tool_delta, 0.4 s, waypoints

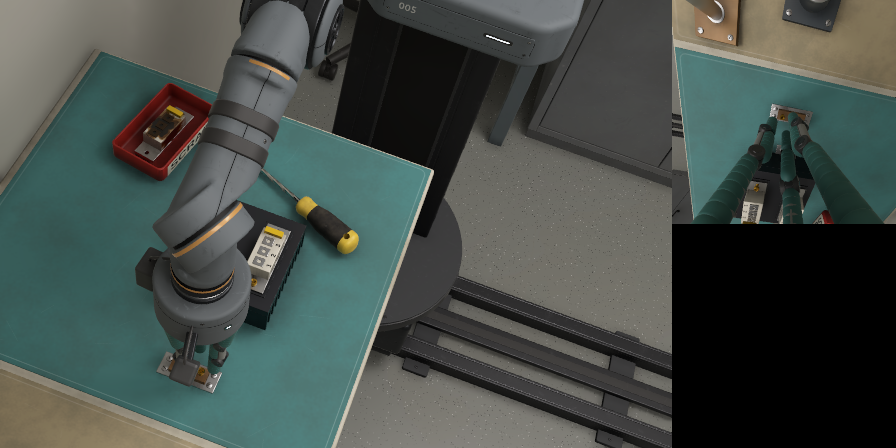R -22 1020 467, 0 100 0, -81 1 -59, 21. Base. Camera 1915, 11 83 55, 99 -14 0

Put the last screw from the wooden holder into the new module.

R501501517500500500500
